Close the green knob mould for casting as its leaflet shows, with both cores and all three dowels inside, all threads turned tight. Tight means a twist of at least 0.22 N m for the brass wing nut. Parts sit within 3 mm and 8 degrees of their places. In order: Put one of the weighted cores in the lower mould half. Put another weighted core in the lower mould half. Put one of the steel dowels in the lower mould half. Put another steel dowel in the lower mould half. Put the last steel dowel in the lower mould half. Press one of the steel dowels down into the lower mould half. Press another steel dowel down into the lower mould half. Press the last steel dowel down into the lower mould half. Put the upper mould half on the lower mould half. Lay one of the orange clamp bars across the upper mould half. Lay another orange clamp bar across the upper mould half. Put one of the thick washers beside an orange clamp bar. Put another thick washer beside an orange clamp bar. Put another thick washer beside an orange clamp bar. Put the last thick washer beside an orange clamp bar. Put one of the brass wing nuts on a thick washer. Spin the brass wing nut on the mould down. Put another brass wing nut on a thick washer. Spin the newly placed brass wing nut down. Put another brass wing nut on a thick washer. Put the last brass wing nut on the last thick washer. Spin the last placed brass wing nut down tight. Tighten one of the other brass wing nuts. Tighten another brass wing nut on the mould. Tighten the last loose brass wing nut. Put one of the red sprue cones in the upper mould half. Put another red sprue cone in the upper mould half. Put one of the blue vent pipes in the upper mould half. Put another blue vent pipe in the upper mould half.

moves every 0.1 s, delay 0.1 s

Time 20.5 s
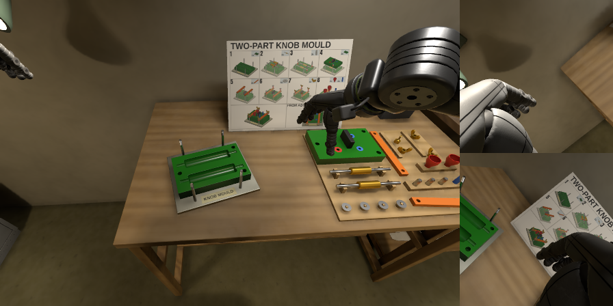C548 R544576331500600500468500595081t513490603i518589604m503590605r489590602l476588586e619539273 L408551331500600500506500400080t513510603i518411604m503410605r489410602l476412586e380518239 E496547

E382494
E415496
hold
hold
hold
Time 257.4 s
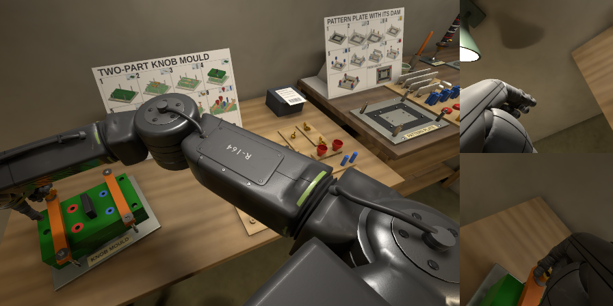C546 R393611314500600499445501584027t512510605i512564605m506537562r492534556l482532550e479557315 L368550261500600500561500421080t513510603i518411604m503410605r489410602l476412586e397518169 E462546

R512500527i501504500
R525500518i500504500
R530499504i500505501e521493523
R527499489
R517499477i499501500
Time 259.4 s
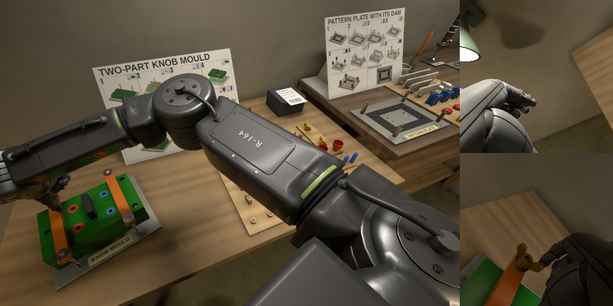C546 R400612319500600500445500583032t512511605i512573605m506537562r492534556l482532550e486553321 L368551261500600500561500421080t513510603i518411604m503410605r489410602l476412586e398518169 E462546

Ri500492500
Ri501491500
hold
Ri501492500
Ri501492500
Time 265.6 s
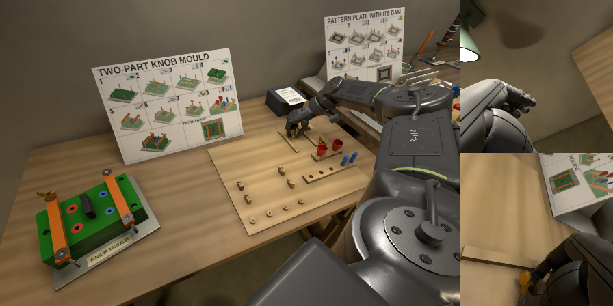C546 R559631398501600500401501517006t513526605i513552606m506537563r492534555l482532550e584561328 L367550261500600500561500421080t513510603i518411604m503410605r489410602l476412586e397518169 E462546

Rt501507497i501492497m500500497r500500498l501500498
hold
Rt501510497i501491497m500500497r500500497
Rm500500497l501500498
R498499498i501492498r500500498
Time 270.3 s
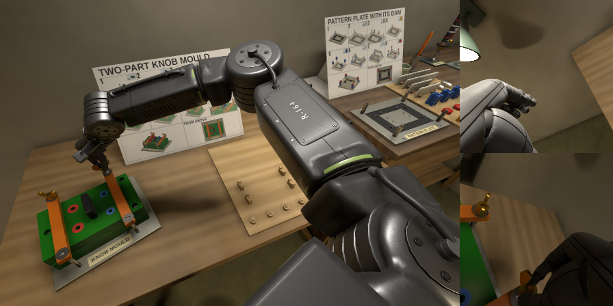C546 R418608342500600500408500540005t514527605i513550605m506538554r491535548l482534544e513546338 L368551261500600500561500421080t513510603i518411604m503410605r489410602l476412586e398518169 E462546

R503499501
hold
hold
hold
R501501501501500499500t499509497
R501503501
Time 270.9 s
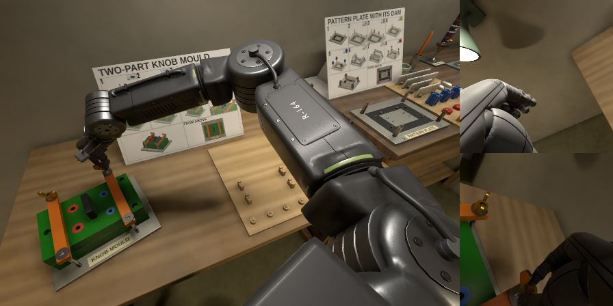C546 R418608343500600500408500540005t514527605i513550605m506538554r491535548l482534544e514546338 L368551261500600500561500421080t513510603i518411604m503410605r489410602l476412586e397518169 E462546

R501506501
R502509500
R502509500
R502507500500502500500
R501503500500507500500
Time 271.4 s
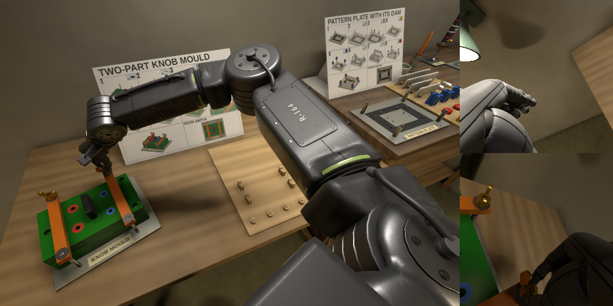C546 R418611343501600501408501540005t512527605i513550605m506538554r491535548l482534544e513548338 L368551261500600500561500421080t513510603i518411604m503410605r489410602l476412586e398518169 E462546

R501501500500516500500
R502500500500533499500
R502500500500548500500e472493487
R502500501501557500500t503509498
R502499501501556500500
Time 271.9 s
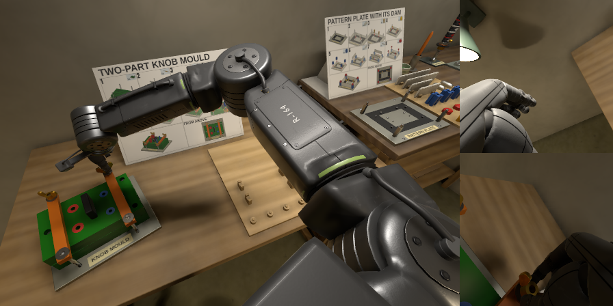C546 R418612343502600499425502566005t511527604i513551605m506538554r491535548l482534544e508547336 L368551261500600500561500421080t513510603i518411604m503410605r489410602l476412586e397518169 E462546

R502498500501540500500e472500484
R502496500500522500500
Re492493494
hold
R502497499501500500500
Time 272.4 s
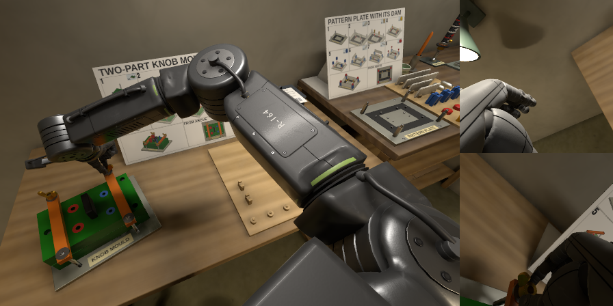C546 R419611343502600499468502595005t512526605i513550605m506538554r491535548l482534544e499546330 L368551261500600500561500421080t513510603i518411604m503410605r489410602l476412586e398518169 E462546

hold
hold
hold
R502499500
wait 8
R501498500500500501500t501505499i500496499
R501497499t499500500i500499500
R502496499t500499500i500501500
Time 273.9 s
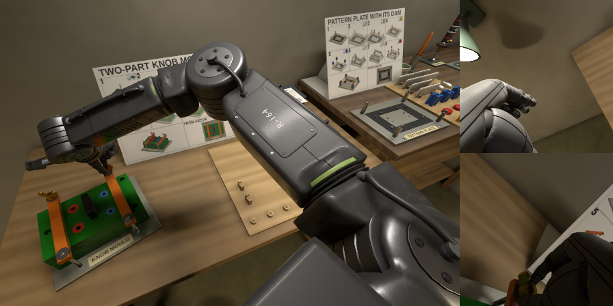C546 R419611343502600500468501595006t512526605i513550605m506538554r491535548l482534544e499545330 L368551261500600500561500421080t513510603i518411604m503410605r489410602l476412586e398518169 E462546

R502497499501501501500t501499500i500502500
Rt501498500i500502500
Rt500497500i499503500
Rt500493500i500508500m500500502r500499502l500499502
R503500499t500489499i500512499m500501503r500499504l500499503
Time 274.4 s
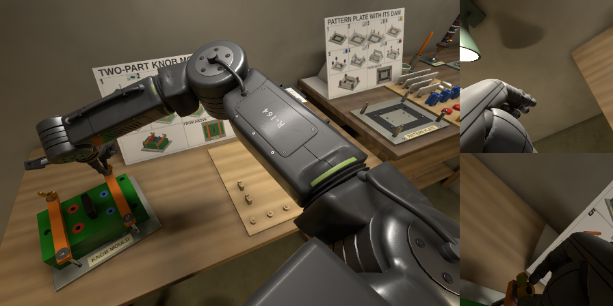C546 R419611343501600500469500595010t513523605i513554606m506538554r491535548l482534544e499544330 L368551261500600500561500421080t513510603i518411604m503410605r489410602l476412586e398518169 E462546

R512499494t500489499i500512499m499499505r500499503
R521499488m499499504e512489505
R524499481t500497500m500499504r500500502l500500501e511483503
R519499476l500500501e505483499
R505500473m500500502l500500501e493492494
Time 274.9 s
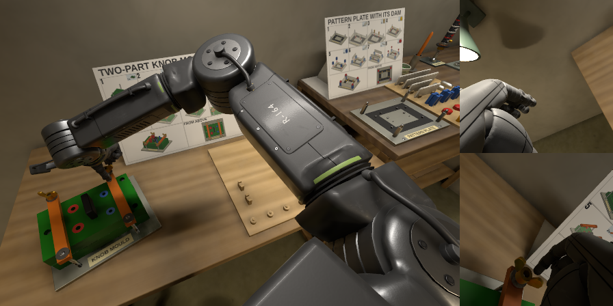C546 R422611341501600501469500595028t512511604i512567605m505537560r491534552l482533547e502542331 L368551261500600500561500421080t513510603i518411604m503410605r489410602l476412586e398518169 E462546

R491500475r500500502l501500501e485498490
R479500484i500495501l501500501e479504487
R474499496i501494501r500500502l500500501e478508487
R476500511l500500501e484510491
R483500521i502497500l500500501e493510497
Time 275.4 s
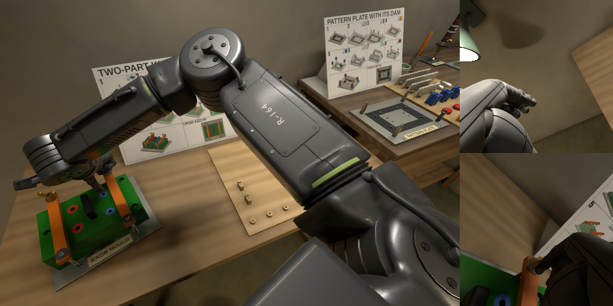C546 R421611332501600501469500595030t512511604i511569605m505537562r491534554l482533548e496540328 L368551261500600500561500421080t513510603i518411604m503410605r489410602l476412586e397518169 E462546

R498501527i502500500e504505504
R513500526i501503500
R526500515
R530499502i500505500
R525499487i499505500
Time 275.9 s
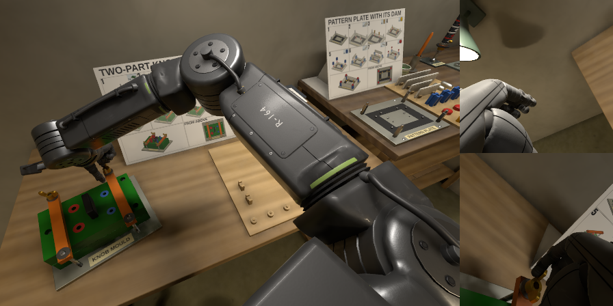C546 R420611341501600500469500595027t512511605i514564605m505537562r491534555l482533549e499542329 L368551261500600500561500421080t513510603i518411604m503410605r489410602l476412586e398518169 E462546

R516499477
R501500472
R488500475i499497500e483500489
R478500485i499495500e477504486
R473499498i501494500e478506486
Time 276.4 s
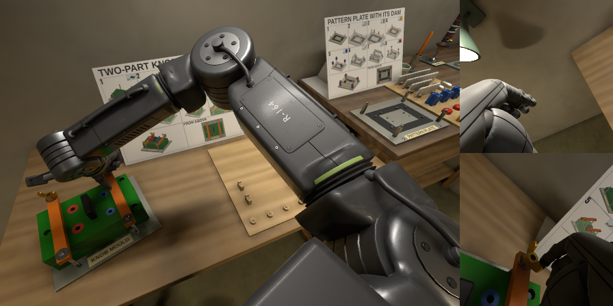C546 R424611333501600501469500595031t512511605i512573605m505537562r491534555l482533549e500540330 L368551261500600500561500421080t513510603i518411604m503410605r489410602l476412586e397518169 E462546

R475500512i502496500e485508491
R484500523
R501501527i502500500
R516500525i501503501
R527500513
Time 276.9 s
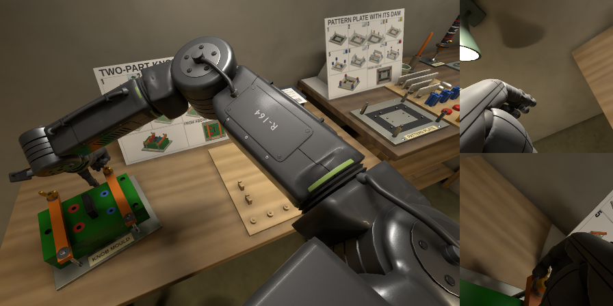C546 R416611338501600500469500595027t512511605i513564605m505537562r491534555l482533549e495542328 L368551261500600500561500421080t513510603i518411604m503410605r489410602l476412586e398518170 E462546

R530499499i499504500
R524499485i499504500
R514499476e503493500
R498499473i499499500e490497493
R486500476i499496500e481501488
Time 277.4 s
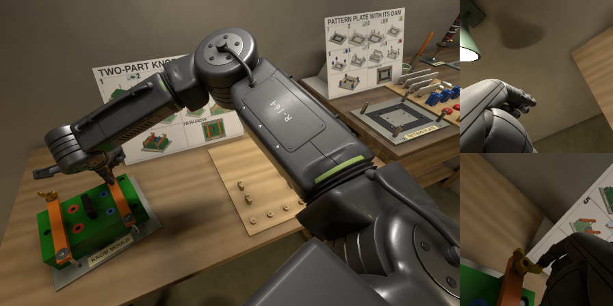C546 R425611338500600501469500595030t512511605i514571606m505537562r491534555l482533549e502540331 L368551261500600500561500421080t513510603i518411604m503410605r489410602l476412586e397518169 E462546

R477500487i499494500e477505486
R473500500i501494500
R477501514i502496500
R486500524
R503501527
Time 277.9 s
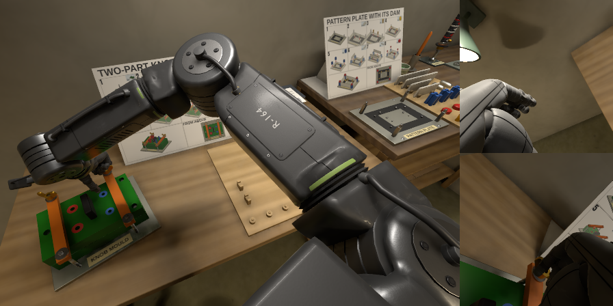C546 R417611334501600501470500595027t512511604i512565605m505537562r491534555l482533549e494542327 L368551261500600500561500421080t513510603i518411604m503410605r489410602l476412586e397518170 E462546

R518500524i501503500
R528499511i500504500
R530499497i499505500
R523499483e511492505
R512500474e500492498
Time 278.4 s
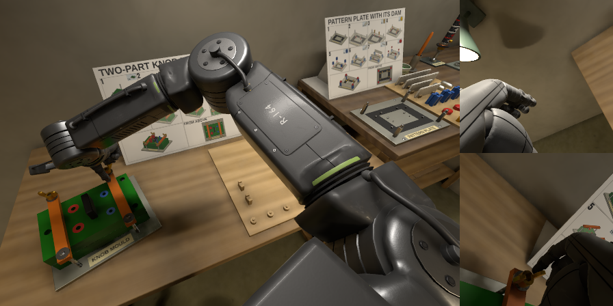C546 R423612341501600500469500595029t512511605i514568605m505537562r491534555l482533549e501542331 L368551261500600500561500421080t513510603i518411604m503410605r489410602l476412586e398518169 E462546

R496499473
R484500478
R476500490i500494500
R473500502i502494500
R478500516i502496500
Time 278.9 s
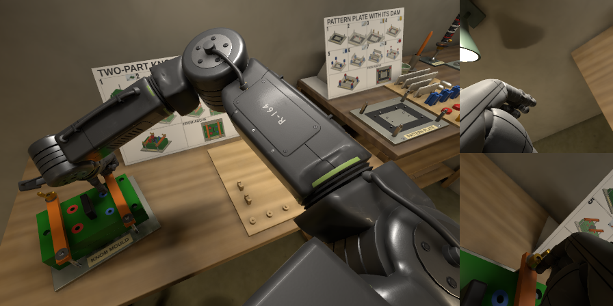C546 R421612332501600501470500595029t512511605i511569605m505537562r491534555l482533549e497540328 L368550261500600500561500421080t513510603i518411604m503410605r489410602l476412586e397518169 E462546

R489500525i502499500
R506500527
R520500522i500504500
R529499508i500505500e521491512
R529499497
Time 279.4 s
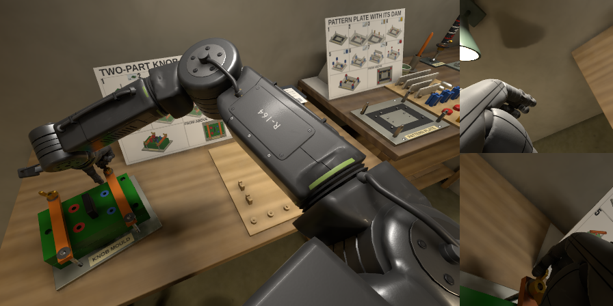C546 R418612340501600500469500595027t512511605i514564605m505537562r491534555l482533549e498543329 L368551261500600500561500421080t513510603i518411604m503410605r489410602l476412586e398518169 E462546

R520499491i499504500
R509500492
hold
R500500498i499496500
Ri499494501
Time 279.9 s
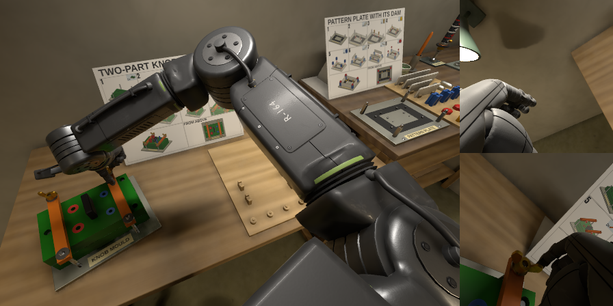C546 R425612339501600501469500595031t512511605i513573605m505537562r491534555l482533549e502540331 L368551261500600500561500421080t513510603i518411604m503410605r489410602l476412586e398518169 E462546

R501499499
Ri499493500
Ri500493500
Ri500493500
Ri501493500
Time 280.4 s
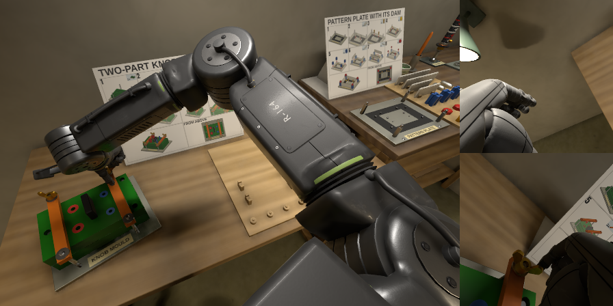C546 R425612339501600501469500595030t512511604i512570605m505537562r491534555l482533549e502540331 L368551261500600500561500421080t513510603i518411604m503410605r489410602l476412586e398518169 E462546

Ri501493499
hold
Ri501494499
hold
Rt500497500i501498500
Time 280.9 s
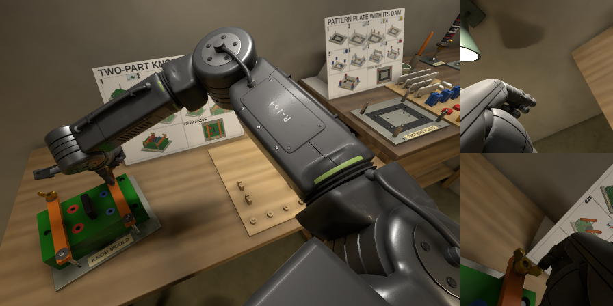C546 R425612339501600500469500595029t512511605i512567605m505537562r491534555l482533549e502540331 L368551261500600500561500421080t513510603i518411604m503410605r489410602l476412586e398518169 E462546

R501498501499499501500t500491500i500505501
R501496502t500489500i500509501
R501491503i500510500
R502484503e502488498
R510475506e509476498
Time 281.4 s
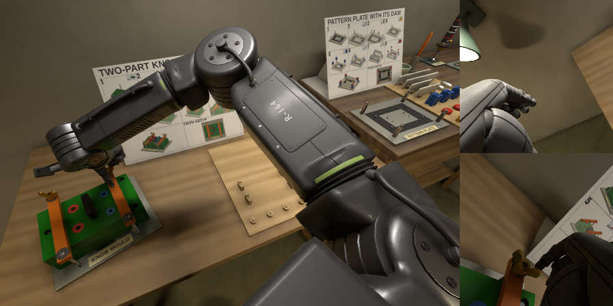C546 R424611339500600500468500595043t512501605i512576606m505537562r491534555l482533549e502540332 L368551261500600500561500421080t513510603i518411604m503410605r489410602l476412586e397518169 E462546

R522468510e521471502
R541474519e540476511
R558485526e556486518
R570497532e566494520
R574503534e573504519
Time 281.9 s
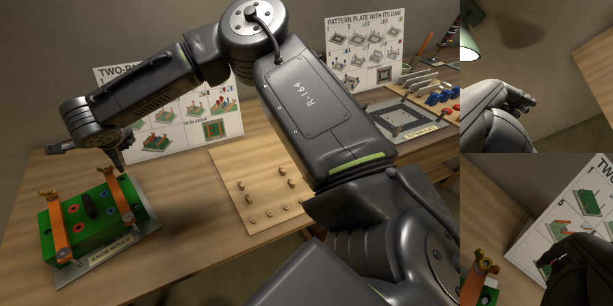C546 R435601345500600500468500595046t512499604i513579605m505537562r491534555l482533549e514531334 L368551261500600500561500421080t513510603i518411604m503410605r489410602l476412586e398518169 E462546

R574506534e574509514
R574507534e574511508
R574507533e575514502
R574507533e577521497
R574507533e577532492
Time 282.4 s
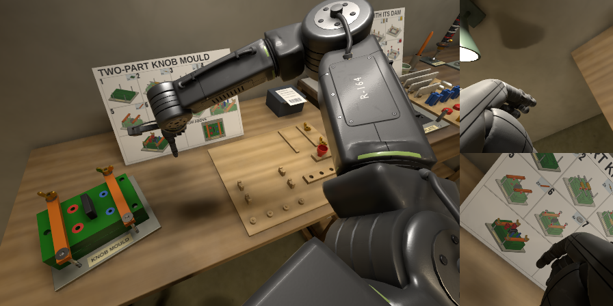C546 R465603359500600500468500595046t512499605i513579605m505537562r491534555l482533549e545533339 L368551261500600500561500421080t513510603i518411604m503410605r489410602l476412586e397518169 E462546

R573507534e574534486
R573507534e571535479
R573506534
R574507533500500499500
R573506533
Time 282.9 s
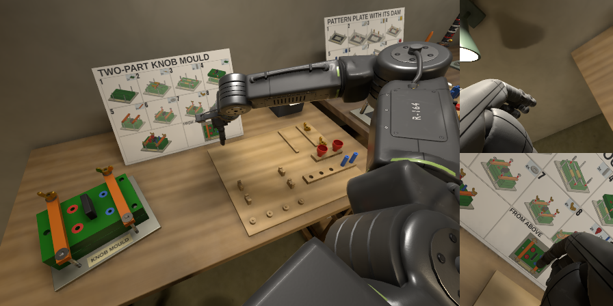C546 R493606372500600499468501595046t512499605i513579605m505537562r491534555l482533549e576547332 L368551261500600500561500421080t513510603i518411604m503410605r489410602l476412586e397518169 E462546

R573506533
R573506533
R573507534
R573506534
R573506533
